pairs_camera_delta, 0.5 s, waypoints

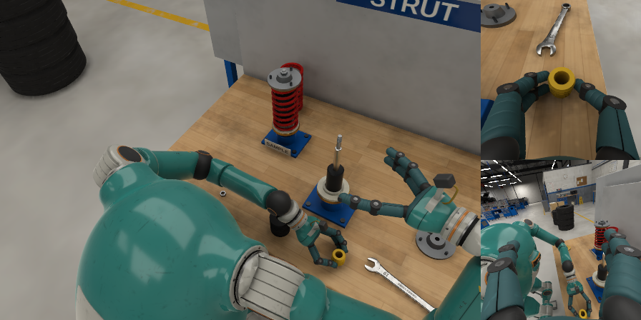R 243 32 703, -68 -46 57, 73 -50 46, 126, tips 0 -75 146, 12 74 147, -12 74 147. L 280 278 1097, 73 67 11, -56 69 -47, 35, tips 0 27 146, 12 -24 147, -12 -25 147. Base. Camera 1076, -12 -63 -77

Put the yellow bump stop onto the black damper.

L: position x=-2 y=-11 z=-14 rotation rx=+0.0 ry=-0.3 rz=-0.4 grip=-18 thumb thumb_x=+0 thumb_y=-19 thumb_z=-6 index index_x=+0 index_y=+12 index_z=-4 middle middle_x=+0 middle_y=+15 middle_z=-4
